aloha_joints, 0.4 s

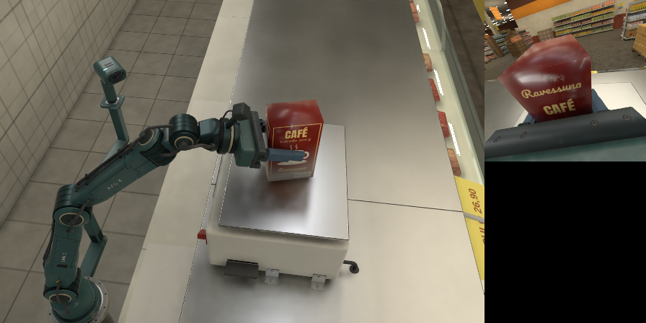R joints -15 16 42 0 46 0, 575 152 257, 94 25 -25, 26 -97 0, 60. Camera 548 -428 857, -9 65 -75, 99 13 0
[-0.259, 0.285, 0.736, 0.000, 0.804, 0.002, 0.54]

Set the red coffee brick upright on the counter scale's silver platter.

[-0.260, 0.273, 0.773, 0.002, 0.779, 0.002, 0.45]
